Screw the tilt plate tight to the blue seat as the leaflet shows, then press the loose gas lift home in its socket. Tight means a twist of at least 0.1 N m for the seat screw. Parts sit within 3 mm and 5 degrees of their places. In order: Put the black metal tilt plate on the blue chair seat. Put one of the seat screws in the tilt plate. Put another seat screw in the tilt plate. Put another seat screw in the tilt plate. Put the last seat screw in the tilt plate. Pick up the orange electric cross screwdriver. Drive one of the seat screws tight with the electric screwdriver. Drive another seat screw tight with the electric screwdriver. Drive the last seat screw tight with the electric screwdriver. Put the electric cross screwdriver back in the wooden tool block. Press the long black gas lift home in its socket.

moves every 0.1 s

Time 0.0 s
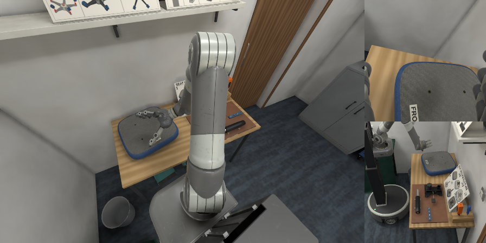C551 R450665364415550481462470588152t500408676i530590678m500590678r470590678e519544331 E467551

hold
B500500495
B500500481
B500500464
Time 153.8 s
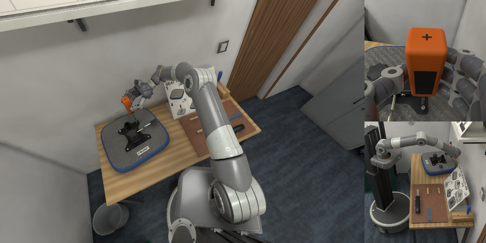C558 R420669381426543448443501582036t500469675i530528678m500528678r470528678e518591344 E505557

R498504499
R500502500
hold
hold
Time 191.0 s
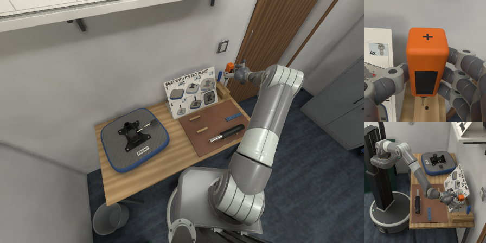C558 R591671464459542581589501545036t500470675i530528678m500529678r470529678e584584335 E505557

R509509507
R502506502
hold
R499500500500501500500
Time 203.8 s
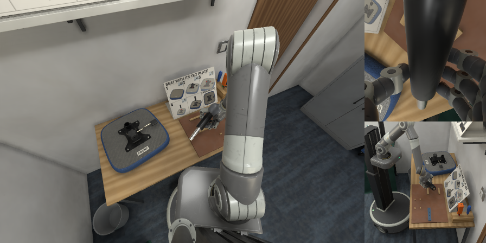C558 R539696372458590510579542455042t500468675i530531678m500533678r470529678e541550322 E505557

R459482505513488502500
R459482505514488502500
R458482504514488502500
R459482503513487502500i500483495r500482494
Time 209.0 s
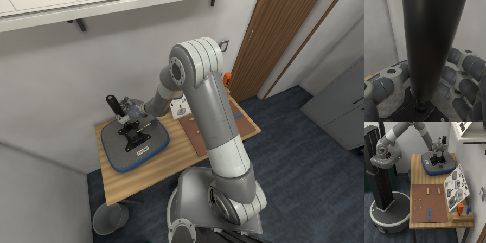C558 R412667366411542519520499598042t500467676i530531678m500533678r470528678e509553316 E505557

R501507499
R501510499
R501513500
R501516499
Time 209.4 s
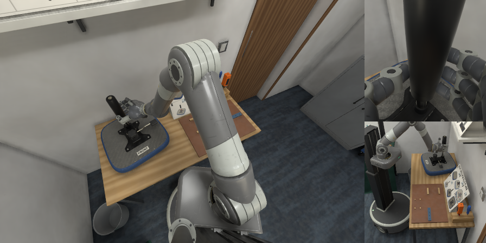C558 R411668366411541519520498598042t500467676i530531678m500533678r470528677e508555318 E505557

R502517499t500529489i500484495m500485496r500485496
R502518500
hold
hold
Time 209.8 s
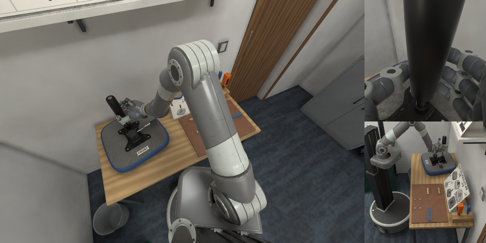C558 R411668367410540519520498598042t500467675i530531678m500533678r470528677e507555318 E505557

R502516500
R502513500
R502509500
R502505500
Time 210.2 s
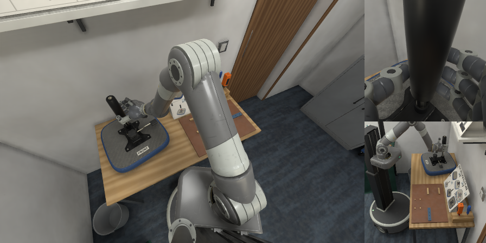C558 R411667366411541519520498598042t500467675i530531678m500533678r470528678e508554317 E505557

R502501500
R502498500
R502495500
R502494500
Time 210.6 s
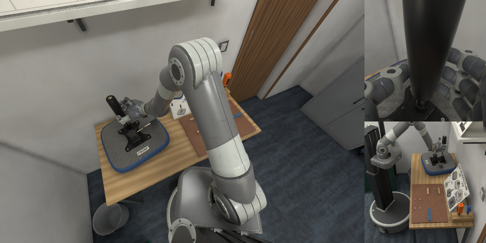C558 R412667366412543519520499598042t500467675i530531678m500533678r470529678e509553316 E505557

R502493500
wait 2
R502495500
R501496500
R501497499
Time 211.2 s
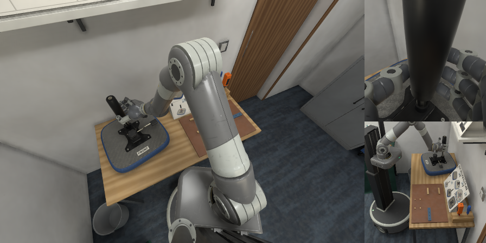C558 R412667366412543519520499598042t500467675i530531678m500533678r470529678e509553316 E505557

R501500499t500522493i500488497m500489497r500488497
Rt500508498i500496499m500496499r500496499
R501500500t500499500i500501500m500501500r500501500
Rt500498500i500502500m500502500r500502500
Rt500497500i500503500m500503500r500503500
Rt500497500i500504500m500504500r500504500
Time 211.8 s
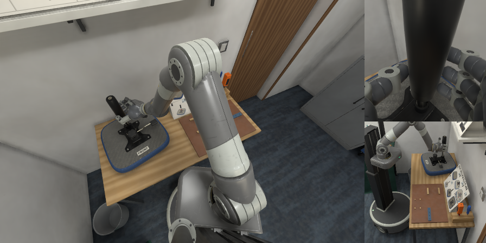C558 R412667366411542519520499598048t500464676i530534678m500535678r470531678e509553316 E505557

Rt500488500i500511500m500511500r500514500
Rm500508500
Rt500492500m500506500
hold
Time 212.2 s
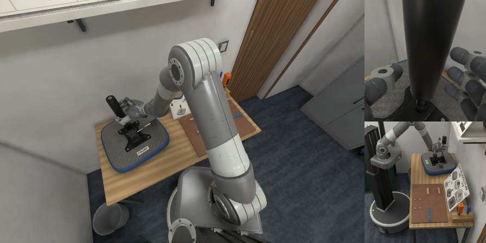C558 R412667366411542519520499598067t500454676i530544678m500544678r470544678e509553316 E505557

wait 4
R500501500
hold
hold
hold
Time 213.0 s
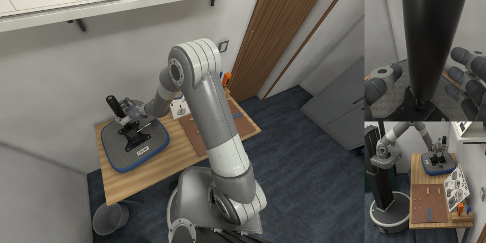C558 R412668366411542519520499598067t500454676i530544678m500544678r470544678e509554316 E505557

R504497499t500496500i500504500m500504500r500504500
R510495497t500487500i500513500m500513500r500512500
R519491496t500484500i500516500m500516500r500515500
R527487494r500512500
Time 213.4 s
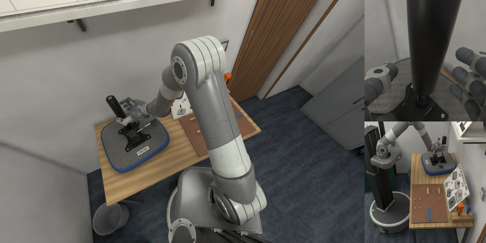C558 R416665365411542519520498598086t500445676i530554679m500554678r470554678e511551315 E505557

R534483493
R538482492
R535483492
R529486493
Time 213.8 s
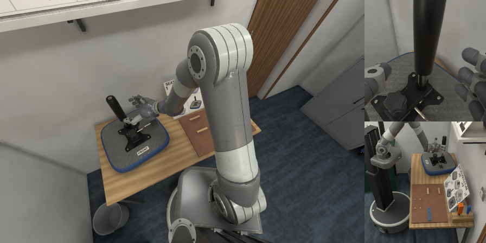C558 R431658362411542519521498598099t500438676i530560678m500560678r470560678e520543308 E505557

R521490495
R513494497
R506497499
hold
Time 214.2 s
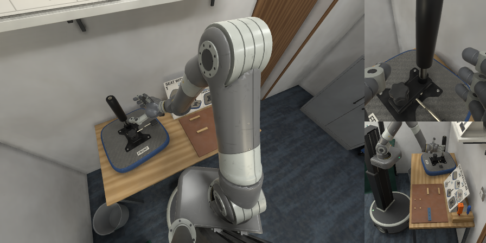C558 R438655360411542519520498598099t500438676i530560678m500560678r470560678e524539305 E505557

hold
hold
hold
hold
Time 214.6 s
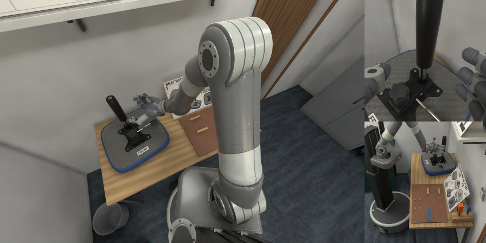C558 R438655360411542519520499598099t500438676i530560678m500560678r470560678e524539305 E505557

hold
hold
hold
hold
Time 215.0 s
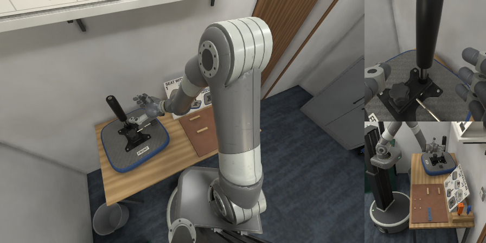C558 R438655360411542519520499598099t500438676i530560678m500560678r470560678e524539305 E505557

done
